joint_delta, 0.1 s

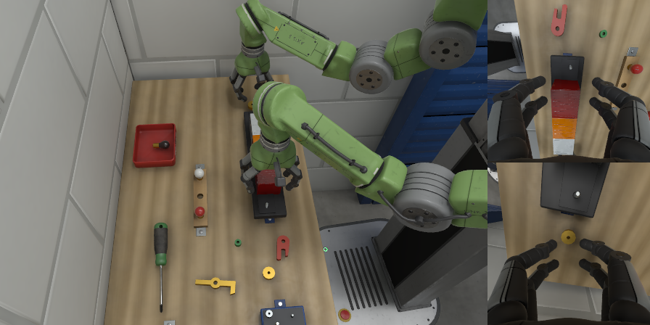R joints 32 -9 40 75 130 134 91, 419 -405 51, 0 0 -100, 99 14 0, 34, tips 18 -25 147, 18 25 147, -18 25 147, -18 -25 147. L joints -35 1 41 73 116 152 -32, 439 -56 119, 1 0 -100, 100 -6 1, 71, tips 18 43 147, 18 -44 146, -18 -44 146, -18 44 147. Torso joints 809. Base. Camera 582 393 881, -10 -55 -83, -99 16 2

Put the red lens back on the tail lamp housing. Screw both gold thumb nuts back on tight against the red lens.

R500504491504500499501500t499500500i500500499m500500500r500500500 L570437552512485517449478t500488500i500512500m500512500r500488500 T501 B500500500
